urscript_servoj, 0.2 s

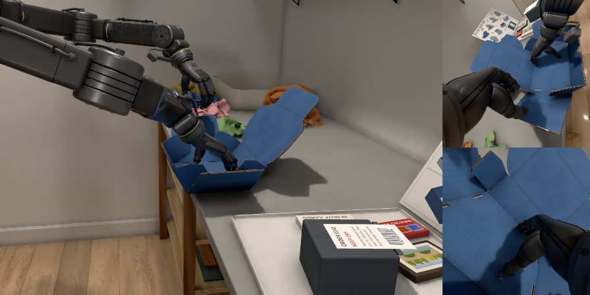R joints 71 19 -99 80 33 -57 77, 599 -25 13, 4 0 -100, 99 10 4, 81, tips 11 -12 102, 18 87 105, 4 90 105, -11 90 102, -23 88 86. L joints 78 47 -83 89 87 -50 -11, 595 160 152, 4 0 -100, -64 77 -2, 40, tips 12 -12 105, 18 -65 105, 3 -66 105, -10 -65 102, -23 -70 91. Torso joints 726. Base. Camera 331 -1029 390, 26 92 -28, 96 -27 3
servoj([1.2310, 0.3332, -1.7214, 1.3928, 0.5804, -1.0010, 1.3408]) # right
rq_move(0) # right
set_thumb([0.011, -0.012, 0.102]) # right
set_index([0.018, 0.087, 0.105]) # right
set_middle([0.004, 0.090, 0.105]) # right
set_ring([-0.011, 0.090, 0.102]) # right
set_little([-0.023, 0.088, 0.086]) # right
servoj([1.3635, 0.8185, -1.4502, 1.5576, 1.5105, -0.8692, -0.1898]) # left
rq_move(127) # left
set_thumb([0.012, -0.012, 0.105]) # left
set_index([0.018, -0.065, 0.105]) # left
set_middle([0.003, -0.066, 0.105]) # left
set_ring([-0.010, -0.065, 0.102]) # left
set_little([-0.023, -0.070, 0.091]) # left
set_torso([0.726])
set_base([0.000, 0.000, 0.0000])

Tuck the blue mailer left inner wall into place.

servoj([1.2276, 0.3345, -1.7219, 1.3921, 0.5758, -0.9969, 1.3443]) # right
set_thumb([0.013, -0.010, 0.103]) # right
set_index([0.018, 0.088, 0.105]) # right
set_middle([0.003, 0.089, 0.105]) # right
servoj([1.4202, 0.6015, -1.4674, 1.2677, 1.6421, -1.1000, -0.5105]) # left
rq_move(140) # left
set_thumb([0.013, -0.014, 0.104]) # left
set_index([0.017, -0.064, 0.105]) # left
set_middle([0.003, -0.064, 0.105]) # left
set_ring([-0.010, -0.063, 0.102]) # left
set_little([-0.023, -0.065, 0.092]) # left
set_base([0.000, 0.000, -0.0002])
